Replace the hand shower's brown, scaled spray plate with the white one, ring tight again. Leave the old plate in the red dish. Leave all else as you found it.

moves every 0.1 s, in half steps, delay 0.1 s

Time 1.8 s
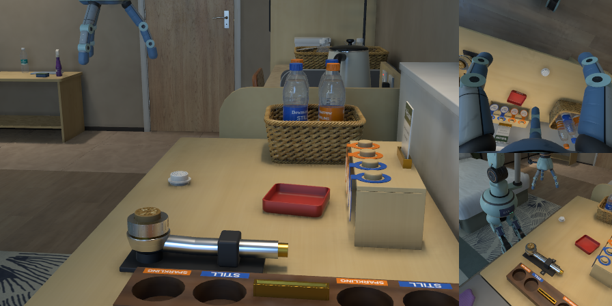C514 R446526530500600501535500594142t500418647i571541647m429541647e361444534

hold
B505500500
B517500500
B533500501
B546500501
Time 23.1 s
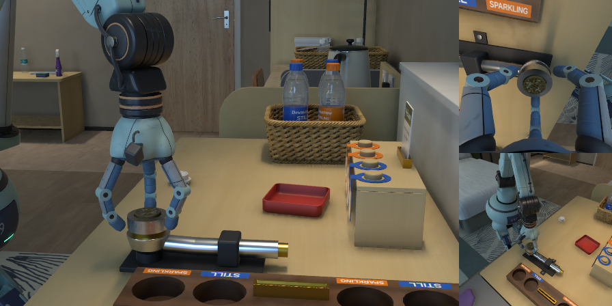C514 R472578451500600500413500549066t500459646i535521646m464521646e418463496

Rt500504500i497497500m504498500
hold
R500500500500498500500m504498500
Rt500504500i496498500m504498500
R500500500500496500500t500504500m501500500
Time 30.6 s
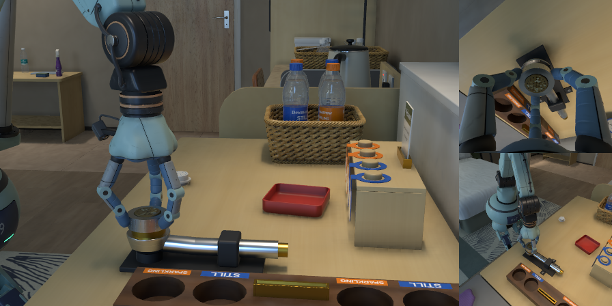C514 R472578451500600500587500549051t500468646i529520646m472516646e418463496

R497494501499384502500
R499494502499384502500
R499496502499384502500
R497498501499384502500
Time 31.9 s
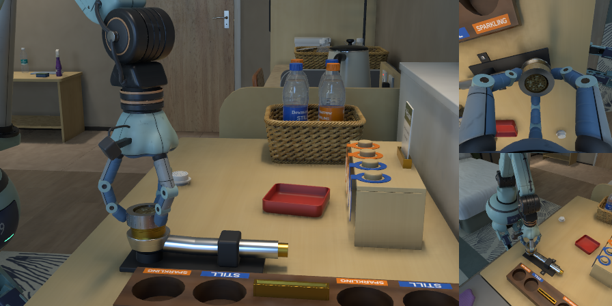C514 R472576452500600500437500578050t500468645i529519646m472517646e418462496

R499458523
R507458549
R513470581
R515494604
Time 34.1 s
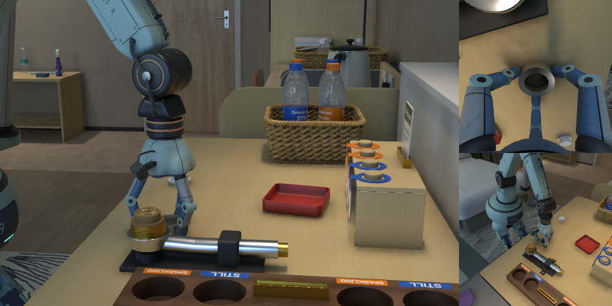C514 R476593482500600500438500578060t500462646i535521646m469519646e425464505

R500498500m498500501
Rt500500501m499500501
R500494500
R498474499i499499500
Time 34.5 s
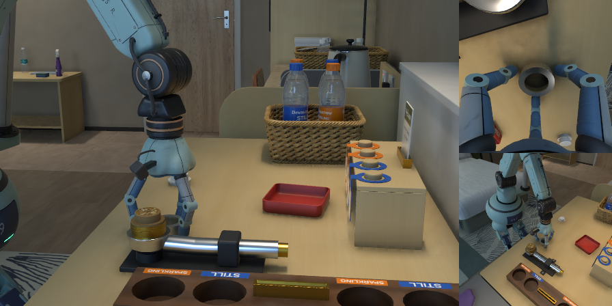C514 R476593482500600500438500578068t500458646i537522646m464521646e424464505

R499450497
R498422489
R495406473
R491416440
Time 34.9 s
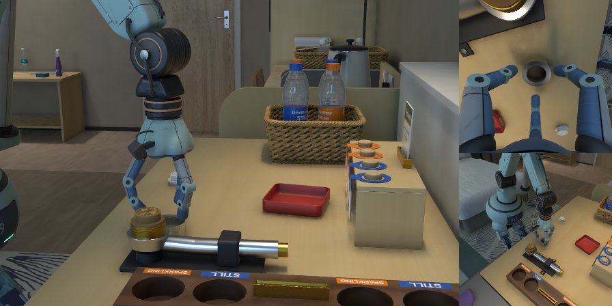C514 R476582481500600500438500578068t500458647i536521646m464521647e419459507

R487442409
R486472394499502502500
R487494397
R489508424
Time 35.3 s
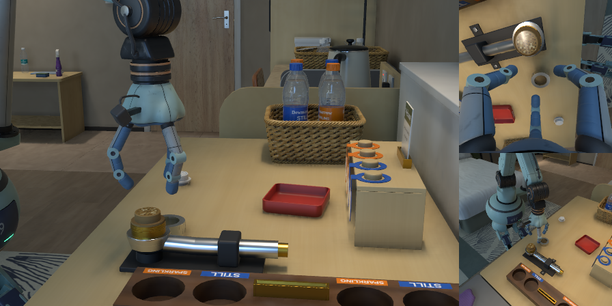C514 R474568463500600500438500578068t500458647i536521646m464521647e414457504

R492516452
R498512477
R500504493500502500500
R500500500
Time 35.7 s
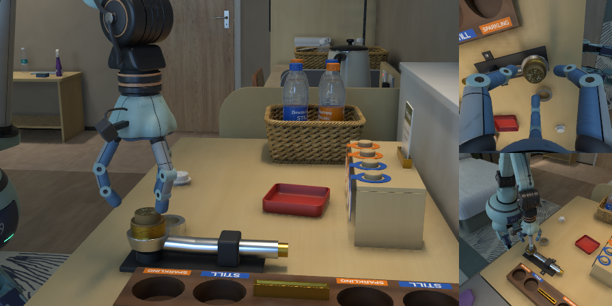C514 R472571452500600500438500578068t500458647i536521646m464521647e416460498

hold
hold
hold
hold
R501514498t500506500i496497500m504497500
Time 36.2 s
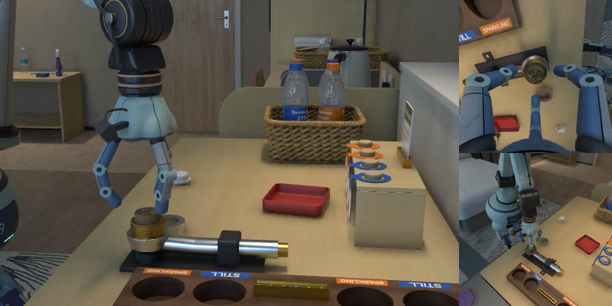C514 R472571451500600500439500579068t500458647i536521646m464521647e416460498

R502528497
R503526499t500506500m504497500
R502516501t500506500i496498500m505498500
R500508500t500506500i496498500m505498500
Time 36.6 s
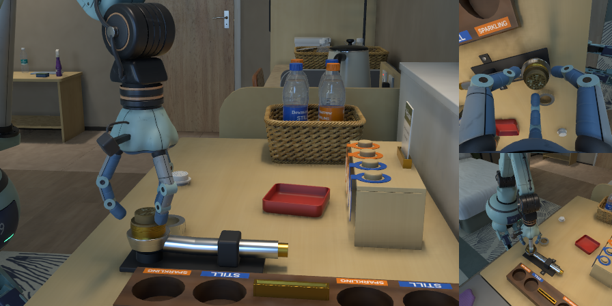C514 R472575451500600500439499579058t500464647i533519646m467519647e417462496

Rt500506500i496498500m505498500
Rt500506500i496498500m504497500
Rt500506500i496498500m504497500
Rt500506500i496498500m504497500
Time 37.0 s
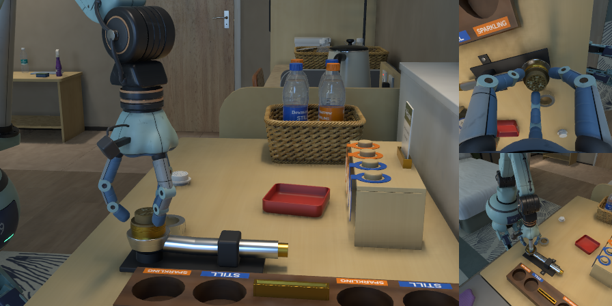C514 R472576451500600500439500579045t500472647i528516646m473516647e418462496

Rt500506500i496498500m505497500
Rt500506500i496498500m505497500
Rt500506500i496498500m505497500
Rt500501499i496498500m500500499
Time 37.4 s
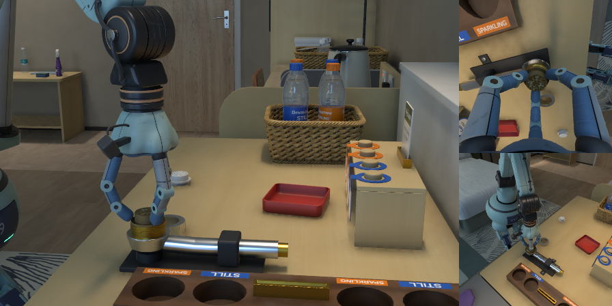C514 R472576451500600500439500579035t500478647i524514646m476514647e418462496

Rt500500499i496498500m500500499
Ri499499500
Rt500518492i483490491m521488490
Rt500530485i470482480m534480479
R500498500t500531482i468481476m536479475
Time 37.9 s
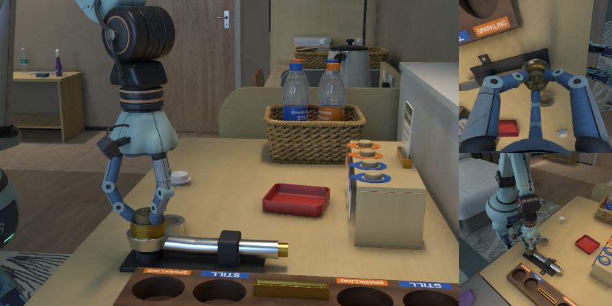C514 R472576451500600500439500579030t500479647i520512646m478513646e418462496

R499490502t500530483i468482477m535479476
R499482502t500532479i464480472m538477471
R505468508t500535476i461478467m541475466
R517458518t500538473i458476462m544474460
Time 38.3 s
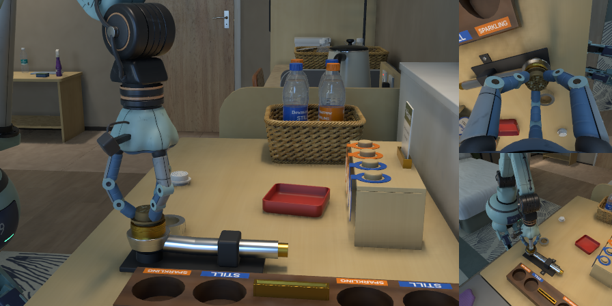C514 R472575451500600500439500579029t500481646i520512646m478513646e417462496

R542462546t500535476i460477465m542474464
R569474570t500530482i465479473m538477472
R585486587t500527484i468481477m534479476
R594494595
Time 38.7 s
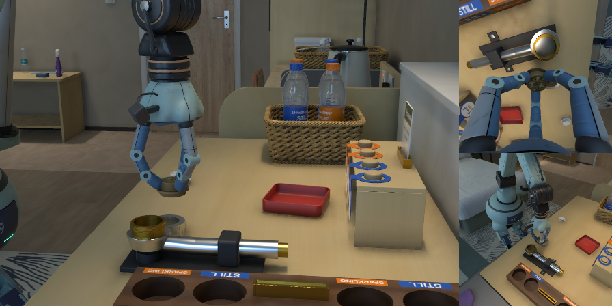C514 R484567463500600500439500579029t500481646i520512645m478513646e418461501

R594498598t500529483i466480475m536478474
R591500595
R593502597501500498500t500532479i462478469m540476468
R594502595t500535476i459477464m543474463
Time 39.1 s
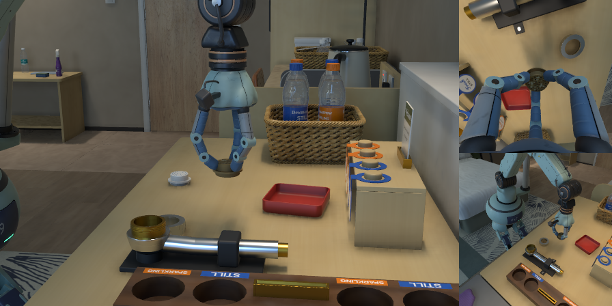C514 R504566484499600500439500579029t500481646i520512645m478513646e428466508

R594506595t500537474i458476461m544473460
R589514592
R579538581i458476462
R566560568
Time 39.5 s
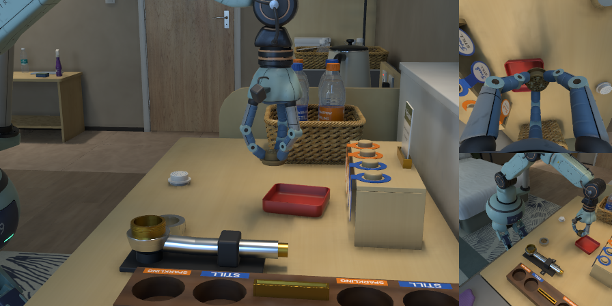C514 R524569505499600500439500579028t500482646i520512645m478513646e441477515

R541566540
R516556515
R503532502
Rt500532480i462478469m540476468
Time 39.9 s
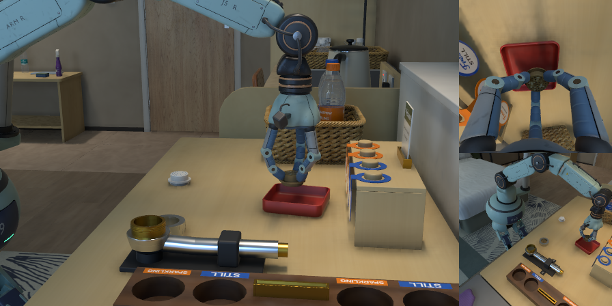C514 R532581513499600500439500579028t500482646i520512645m478513646e450490519

Rt500527485i467481477m535479476
R498500499i468482477
R498504499
R497516498
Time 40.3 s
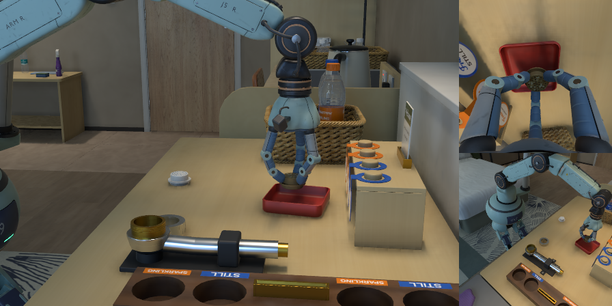C514 R532582513500600500439500579029t500481646i520512645m478513646e450490519

R493530496
R495532497
R498528499
R500520500
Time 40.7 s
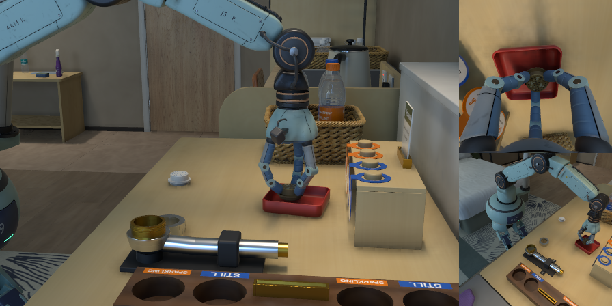C514 R531588512500600500439500579029t500481646i520512645m478513646e450491519

R500510500
R500504500
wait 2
Rt500515494i482490491m520489491
Rt500501500i499500500m501500500
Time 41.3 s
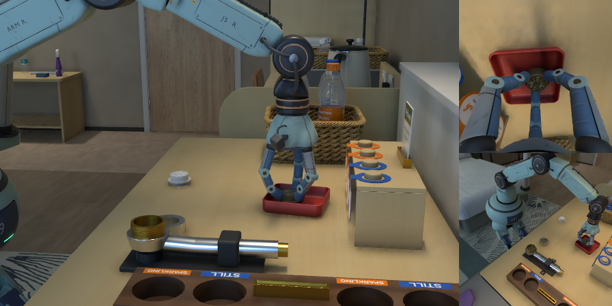C514 R531590512500600500439500579029t500481646i520512645m478513646e451492518

Rt500498500i502501500m498501500
Rt500496500i503502500m497502500
Rt500487499i509505500m492504500
Rt500479499i516509500m484508500
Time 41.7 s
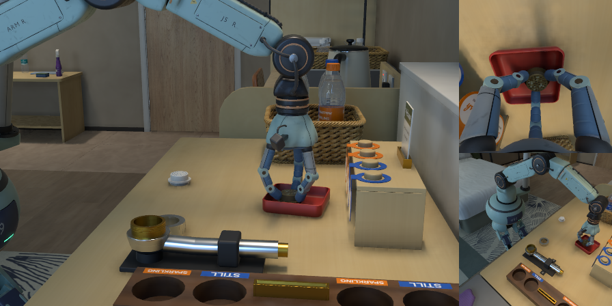C514 R531590512500600500439500579035t500478647i522513646m476514646e451492518

Rt500484500i512506501m489506500
Rt500492500i506503500m495503499
Rm501500500
Rt500501500
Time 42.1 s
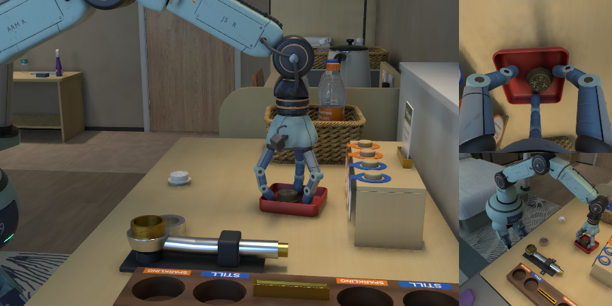C514 R531590512500600500439500579065t500460646i534520646m464520647e451492518

hold
R500498500
R498484499
R497460501
R480444513
R448440533
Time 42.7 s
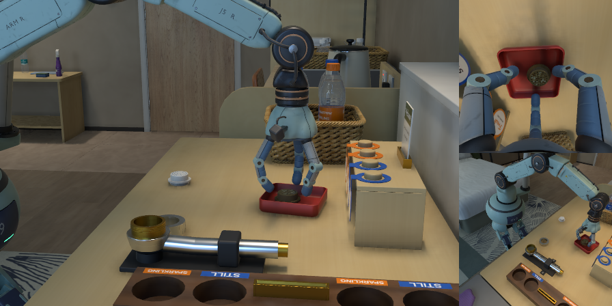C514 R530584512500600500439500579063t500460646i534520646m466520647e450490519

R420452551
R403472564500500500500
R395490569
R392498569
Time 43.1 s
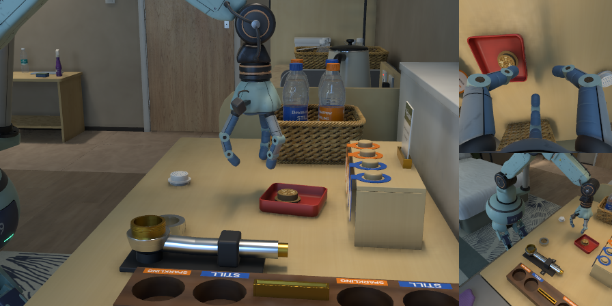C514 R512576524501600500439501579063t500460646i534520646m466520647e437472523

R393500567
R395502569
R399510566
R404520562
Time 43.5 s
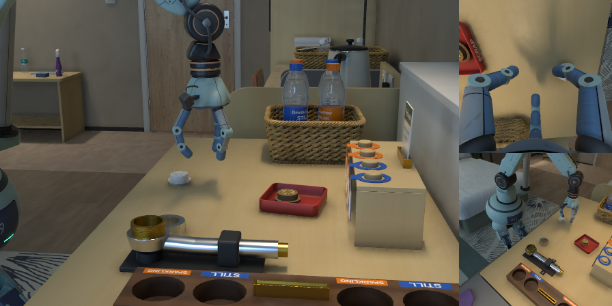C514 R491576537501600500439501579063t500460646i534520646m466520647e423459528

R427530548
R460540527
R486536510
R496520502
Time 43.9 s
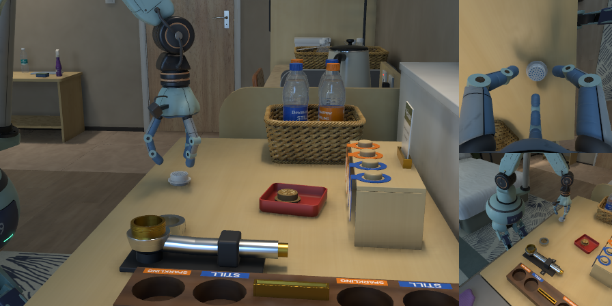C514 R475583547500600499439501579063t500460646i534520646m466520647e418455531

hold
hold
hold
hold
hold
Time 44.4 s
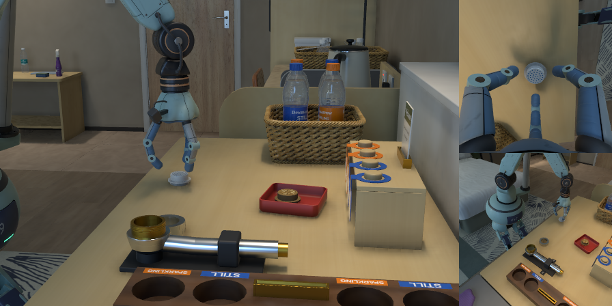C514 R474584548500600500439500579063t500460646i534520646m466520647e419456531

hold
R502516501t500505500i496498500m504497500
R503530502
R503530502m504497500
R500520500t500505500i496498500m505498500
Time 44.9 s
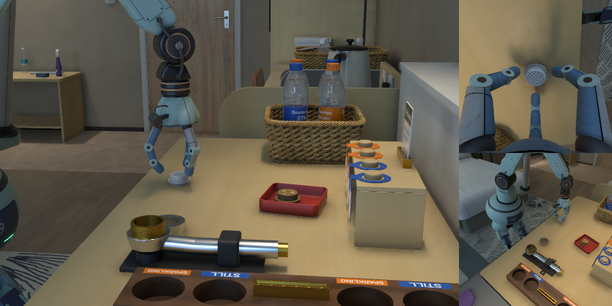C514 R475587548500600500439500579059t500463646i533519646m467519647e422458532

Rm505498500
R499502502t500504500i496498500m504498500
Rt500504500i497498500m504497500
Rt500504500i497498500m504497500
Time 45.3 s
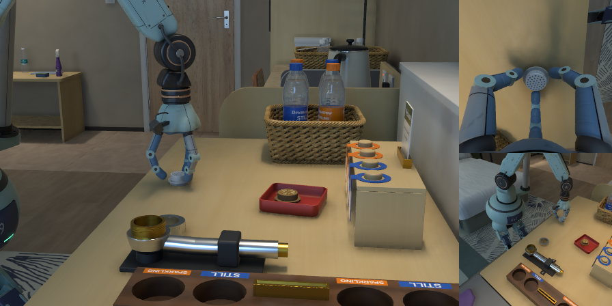C514 R475590548500600500439500579047t500469646i528517646m473516647e423459532

Rt500504500i497498500m504497500
Rt500504500i497498500m504497500
Rt500504500i497498500m505498500
Rt500504500i497498500m505498500
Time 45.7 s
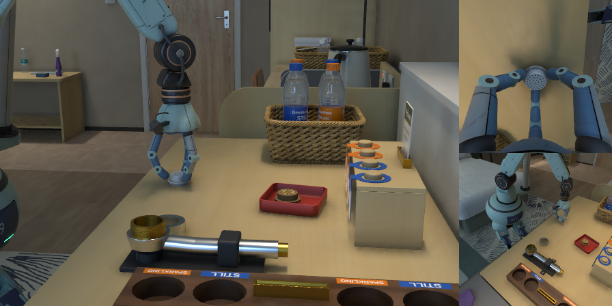C514 R475590548500600500439500579039t500473646i525515646m477513647e423459532

Rt500504500i497498501m505498500
R500496500t500501500i499500500m502499499
R499474497t500508496i489494495m511493494
R500444493t500516493i479488489m521487488
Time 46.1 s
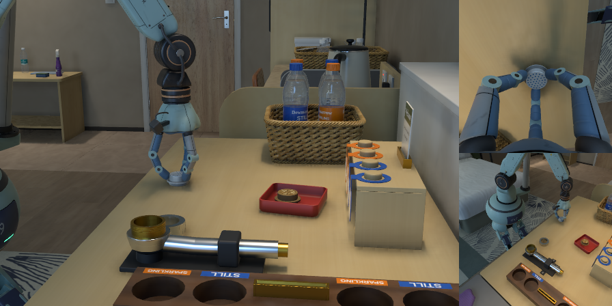C514 R475590548500600500439500579033t500476647i524513647m480512647e423459532

R499412478t500521489i474485484m526484483
R497398456t500520490i475486486
R497412422t500518491i478487488m523487486
R497440392t500519490i476486486m525486484
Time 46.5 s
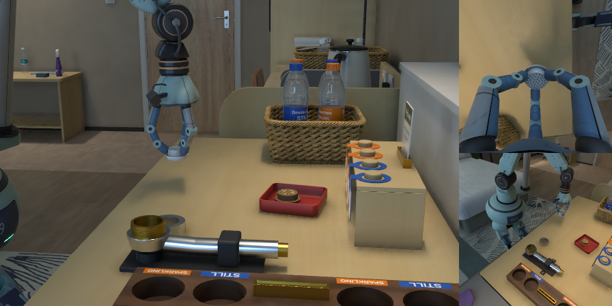C514 R475573543500600500439500579029t500478646i522512645m482510646e411451528

R498468376t500519491
R496488367
R495500366
R496502367
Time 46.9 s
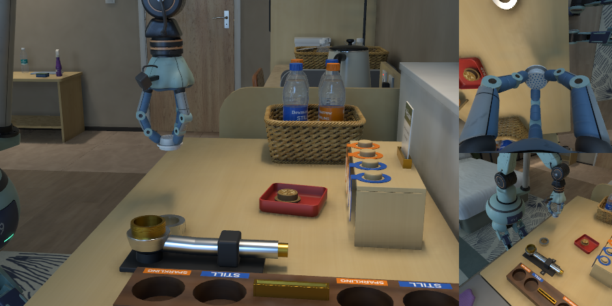C514 R474564521500600501439500579029t500478646i522513645m482510646e404449521

R496502365
R497502363
R497502366
R496502365
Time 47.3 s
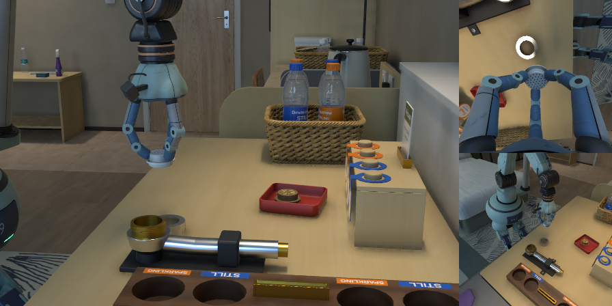C514 R473564488500600501439499579029t500478646i522513645m482510646e407451514

R497502370
R496504379
R498506406
R500508441
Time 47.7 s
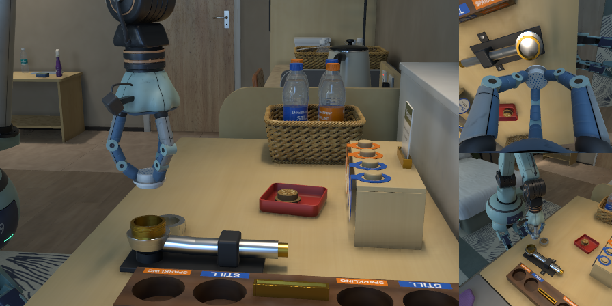C514 R473564463500600501439499579029t500478646i522513645m482510646e412456503

R499506471t500517492i478487488m523488487
Rt500514494i481488490m520490489
Rt500513495i483489492m518491491
hold
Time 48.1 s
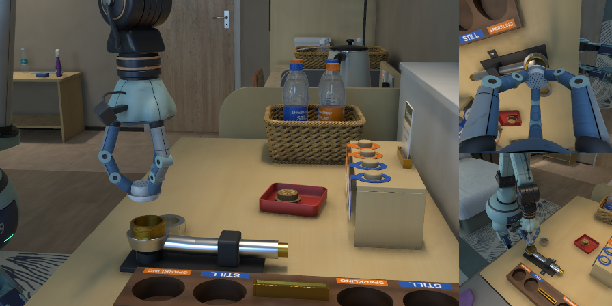C514 R472565451500600501439500579030t500478646i522512646m482511646e414459499

Ri482490491
R500502500
hold
hold
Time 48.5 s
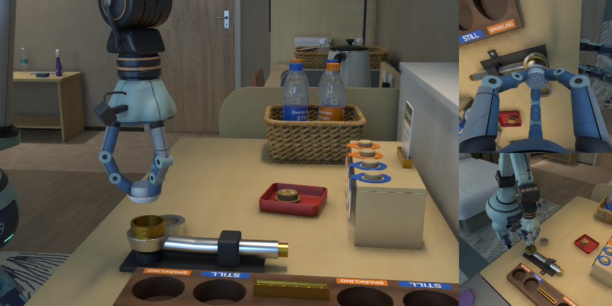C514 R472565451500600500439500579030t500477646i522512646m482511646e414459499

hold
R503522502
R505542503
R503542502
R500530500
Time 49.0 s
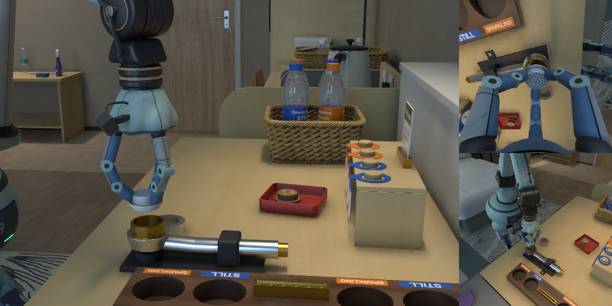C514 R473570452500600500439500579030t500477646i522512646m482511646e416460498

R499518502
R500514500
R500510500
R500508500
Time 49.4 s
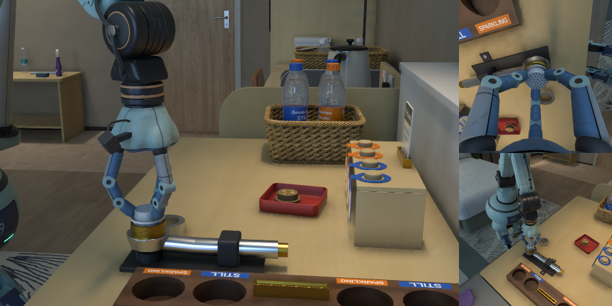C514 R473575452500600500439500579030t500477646i522512646m482511646e417462497

R500506500
hold
Rt500516493i479489490m520489489
Rt500518492i477487488m522487487
Rt500514493i481490490m518490490
R500500500t500505498i493496497m506496497
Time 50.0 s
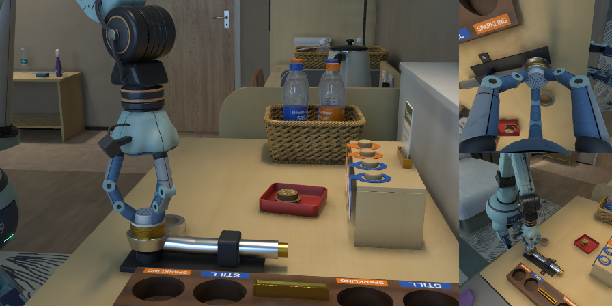C514 R473576452500600500439500579030t500478646i522512646m482511646e418462496

Rt500499500i501500500m499501500
R500498500t500497500i503501500m497502500
R500494500t500495500i504502500m496503500
R501478506t500482500i515509500m483510500
